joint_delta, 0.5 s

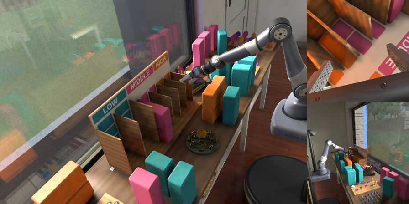R joints -16 32 85 52 9 -13, 667 211 307, 76 36 -54, 2 82 58, 105. Torso joints 576. Base. Camera 42 1262 1094, 53 -60 -60, -81 -56 -16

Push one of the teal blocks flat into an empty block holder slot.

R503500499511504491500 B514417503
